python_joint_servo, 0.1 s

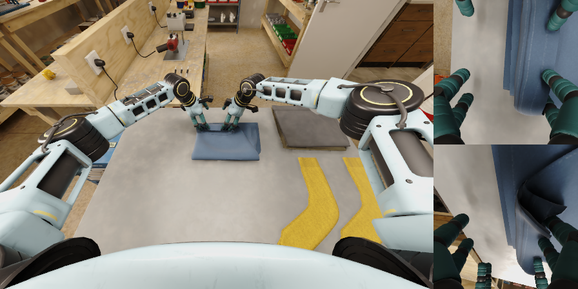R joints 94 20 -113 68 -73 48 45, 617 -50 175, 24 33 -91, -97 8 -22, 90, tips 19 -53 131, 19 53 131, -19 53 131, -19 -53 131. L joints 73 24 -77 70 78 -66 45, 617 60 178, 24 -33 -91, -97 -7 -23, 89, tips 19 53 132, 19 -53 131, -19 -53 131, -19 54 131. Torso joints 694. Base. Head 0 55. Camera 127 0 662, 57 0 -82, 0 -100 0
right.servo_j([1.640, 0.357, -1.969, 1.188, -1.279, 0.838, 0.785])
right.gripper.move(0.090)
right.move_thumb(0.019, -0.053, 0.131)
right.move_index(0.019, 0.053, 0.131)
right.move_middle(-0.019, 0.053, 0.131)
right.move_ring(-0.019, -0.053, 0.131)
left.servo_j([1.269, 0.421, -1.342, 1.214, 1.355, -1.151, 0.778])
left.gripper.move(0.089)
left.move_thumb(0.019, 0.053, 0.132)
left.move_index(0.019, -0.053, 0.131)
left.move_middle(-0.019, -0.053, 0.131)
left.move_ring(-0.019, 0.054, 0.131)
torso.move(0.694)
base.move(0.000, 0.000, 0.000)
head.move(-0.001, 0.959)

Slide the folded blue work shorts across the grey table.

right.servo_j([1.653, 0.374, -1.977, 1.230, -1.292, 0.830, 0.812])
right.move_thumb(0.019, -0.054, 0.131)
right.move_index(0.019, 0.054, 0.131)
left.servo_j([1.268, 0.432, -1.344, 1.246, 1.348, -1.154, 0.801])
left.gripper.move(0.090)
left.move_thumb(0.019, 0.053, 0.131)
left.move_ring(-0.019, 0.053, 0.131)
